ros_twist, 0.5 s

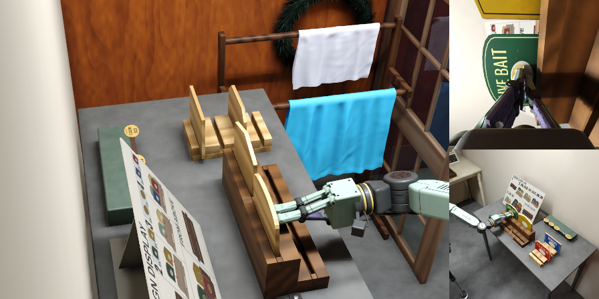R 679 324 125, 87 49 -7, -7 -3 -100, 0. Base. Camera 549 1245 1006, 21 -76 -62, -96 -28 2

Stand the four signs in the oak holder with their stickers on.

twist: {linear: {x: 0.015, y: 0.010, z: -0.004}, angular: {x: 0.00, y: 0.00, z: 0.00}}
gripper: {position: 0.000}
cmd_vel: {linear: {x: 0.000, y: 0.000}, angular: {z: 0.000}}
